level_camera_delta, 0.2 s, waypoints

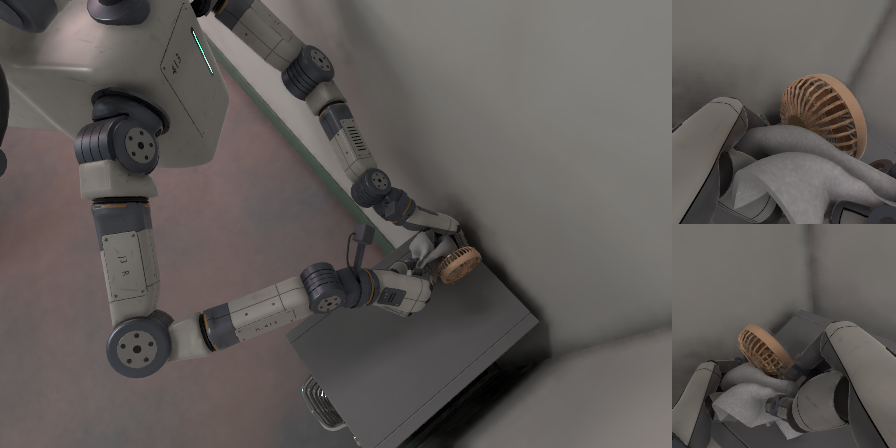R 101 766 235, 37 71 60, 84 1 -54, 0, tips 15 36 126, 16 54 126, 6 44 69, -10 40 61, -21 40 55. L 163 839 255, 24 64 -73, -96 7 -26, 22, tips 15 -21 124, 15 -72 126, 6 -45 63, -10 -43 56, -22 -41 51. Camera 855, -7 92 39, 100 7 0

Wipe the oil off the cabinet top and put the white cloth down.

R500500500t505544476i509459474m500500497r500500497l500500498 L500500500500500500485t503466489i505533488m500500500r500500500l501501501
